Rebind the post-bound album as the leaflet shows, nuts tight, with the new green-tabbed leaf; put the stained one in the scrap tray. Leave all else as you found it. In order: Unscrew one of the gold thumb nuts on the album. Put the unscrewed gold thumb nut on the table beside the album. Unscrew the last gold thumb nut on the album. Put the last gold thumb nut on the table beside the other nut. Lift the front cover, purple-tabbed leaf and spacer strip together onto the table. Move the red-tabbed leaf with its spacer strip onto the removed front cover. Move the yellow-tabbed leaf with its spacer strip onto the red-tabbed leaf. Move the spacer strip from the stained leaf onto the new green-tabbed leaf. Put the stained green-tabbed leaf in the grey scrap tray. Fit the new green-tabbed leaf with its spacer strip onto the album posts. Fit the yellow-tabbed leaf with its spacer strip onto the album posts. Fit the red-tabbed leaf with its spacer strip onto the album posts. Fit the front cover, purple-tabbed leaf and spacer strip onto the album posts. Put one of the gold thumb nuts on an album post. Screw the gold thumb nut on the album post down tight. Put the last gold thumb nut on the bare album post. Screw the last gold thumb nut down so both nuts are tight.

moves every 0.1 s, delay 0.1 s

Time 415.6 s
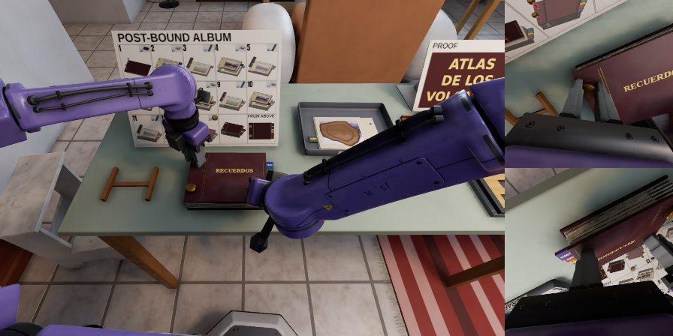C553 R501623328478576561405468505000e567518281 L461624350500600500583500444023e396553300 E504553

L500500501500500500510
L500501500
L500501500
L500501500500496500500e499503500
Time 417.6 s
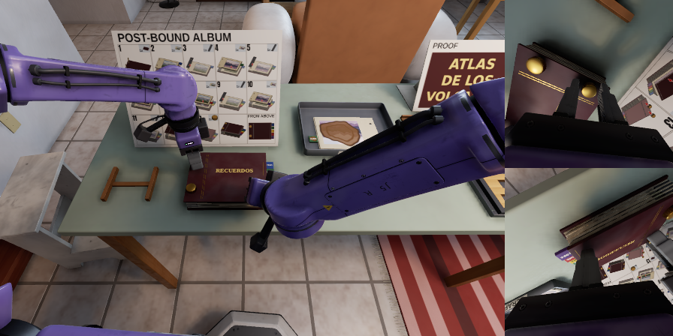C553 R501623328478576561405468505000e566518281 L461625350500600500460500592033e409532297 E504553

L500500501500421500500
L500500501500421500500
L500500501500421500500
L500500501500421500500e535481491
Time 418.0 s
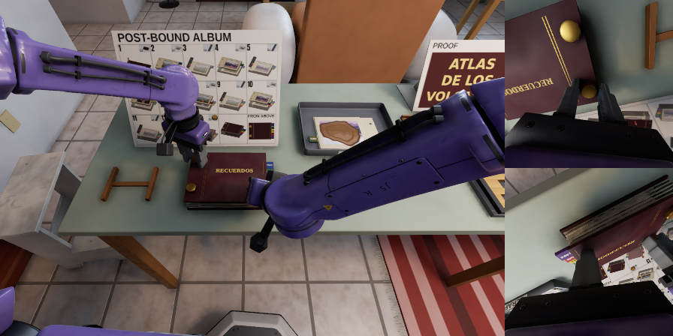C553 R501623328478576561405468505000e567518281 L461625350500600500406500534033e418525294 E504553

L500500501500422500500
L500500501500422499500
L499500501500422500500
L500500501500422500500e538490490
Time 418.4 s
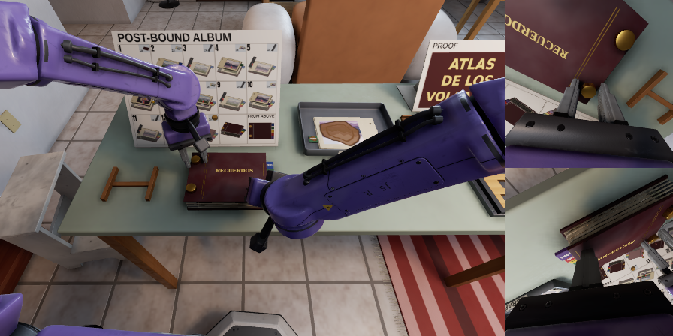C553 R501623328478576561405468505000e566518281 L461625350500600500411500454033e429519292 E504553

L500500501500421500500
L500499501501424500500
L500500501501437500500
L500500501500454500500
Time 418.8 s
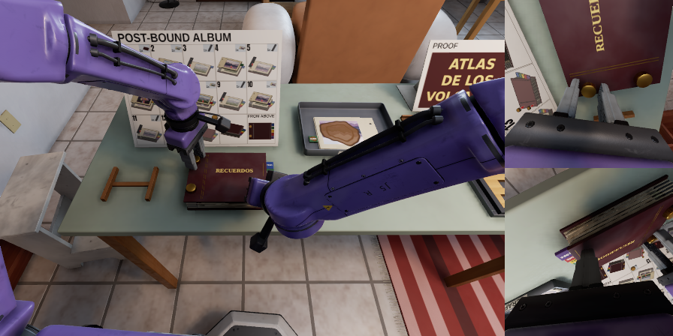C553 R501623328478576561405468505000e566518281 L461625350500600500472500404033e441517289 E504553

L500500501500472500500
hold
hold
L500500500500498500480
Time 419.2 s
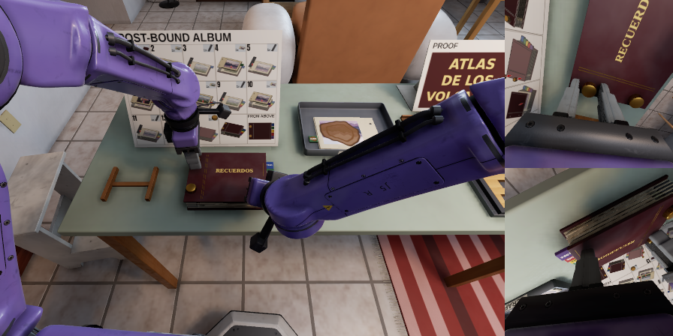C553 R501623328478576561405468505000e566518281 L461624350500600500513500401033e447516287 E504553

L500500500500500500500
hold
hold
L500501500500502500500
L500501500500508500500
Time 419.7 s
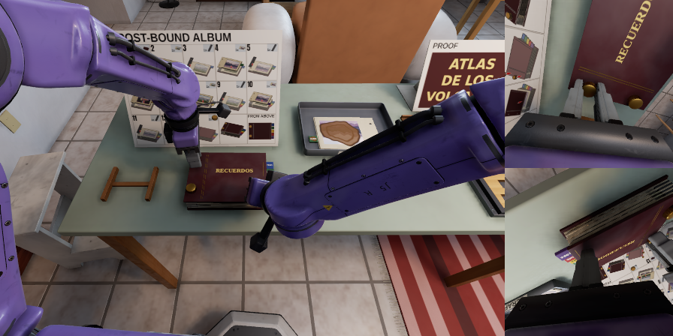C553 R501623328478576561405468505000e566518281 L461624350500600500514500401022e447516287 E504553

L500501500500518500500
L500501500500536500500e479501505
L500501500500555500500
L500501500500568500500
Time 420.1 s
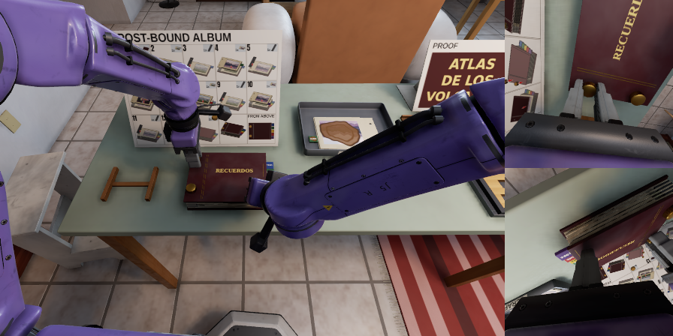C553 R501623328478576561405468505000e566518281 L461624350500600500500500400022e445516287 E504553

L500501500500575500500
L500501500500577500500e459510510
L500501500499578500500
L500501500499579500500
